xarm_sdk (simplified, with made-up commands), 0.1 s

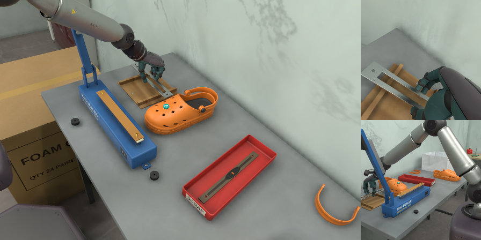R 687 16 850, 2 0 -100, 99 -11 2, 31, tips 15 23 124, 24 68 125, 7 69 126, -10 41 58, -20 38 56. Camera 144 -644 1468, 54 47 -70, 73 -68 9
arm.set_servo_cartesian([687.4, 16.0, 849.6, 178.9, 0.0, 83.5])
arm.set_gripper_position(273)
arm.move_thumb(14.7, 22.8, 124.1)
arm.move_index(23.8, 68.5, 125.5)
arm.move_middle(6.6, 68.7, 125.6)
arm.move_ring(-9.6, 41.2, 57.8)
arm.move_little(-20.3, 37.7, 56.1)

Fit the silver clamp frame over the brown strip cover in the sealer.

arm.set_servo_cartesian([679.7, 12.8, 902.8, 178.9, 0.0, 83.5])
arm.set_gripper_position(141)
arm.move_thumb(17.0, 42.8, 119.1)
arm.move_index(22.6, 58.7, 123.2)
arm.move_middle(6.1, 58.7, 122.3)
arm.move_ring(-9.8, 41.3, 57.3)
arm.move_little(-19.6, 37.8, 56.5)
